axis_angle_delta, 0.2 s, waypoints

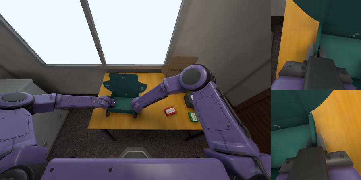R 507 -25 787, 54 -5 -84, -8 -100 0, 14. L 523 206 793, 56 4 -83, -8 -99 -10, 17. Base. Head 0 52. Camera 120 0 1457, 62 0 -78, 0 -100 0

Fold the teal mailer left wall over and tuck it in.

right position: 0.2 0.0 -0.6; rotation: -0.45 -0.89 0.09 1.1; gripper: 1.1
left position: 0.6 0.2 -2.2; rotation: 0.58 -0.81 -0.04 2.7; gripper: 0.9
base: 0.0 0.0 -0.1
